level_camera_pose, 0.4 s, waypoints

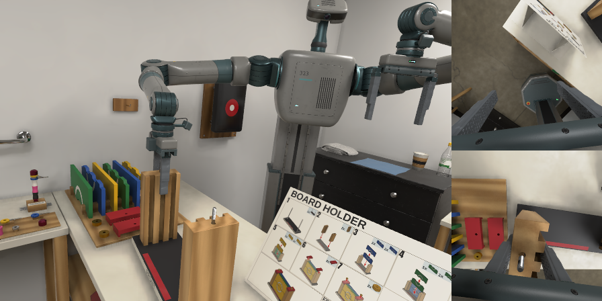R -173 343 829, 0 100 0, 52 0 -86, 50. L 483 55 792, 0 100 0, -100 0 6, 128. Base. Camera 551, 2 24 97, 100 -10 0
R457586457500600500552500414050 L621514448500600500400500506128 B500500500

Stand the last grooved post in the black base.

R457586457500600500552500414066 B500500501
